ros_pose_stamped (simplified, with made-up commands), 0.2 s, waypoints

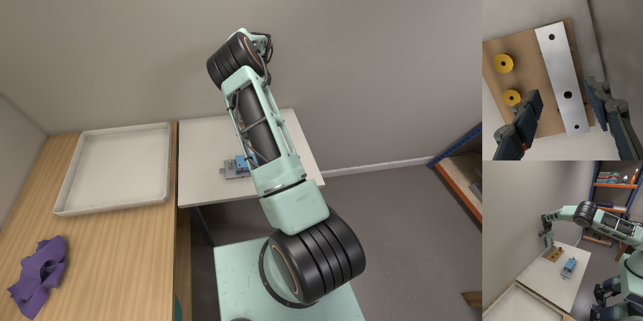R 670 -72 77, -1 -1 -100, 100 -7 -1, 56. Base. Camera -10 122 713, 55 -10 -83, -19 -98 0
pose: {position: {x: 0.6702, y: -0.0724, z: 0.0775}, orientation: {x: -0.731, y: -0.683, z: 0.006, w: 0.000}}
gripper: {position: 0.0556}
base: {forward: 0.0000, left: 0.0000, turn_left: 0.000}

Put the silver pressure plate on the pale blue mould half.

pose: {position: {x: 0.6704, y: -0.0714, z: 0.0775}, orientation: {x: -0.730, y: -0.683, z: 0.005, w: -0.001}}
base: {forward: 0.0001, left: 0.0000, turn_left: 0.000}
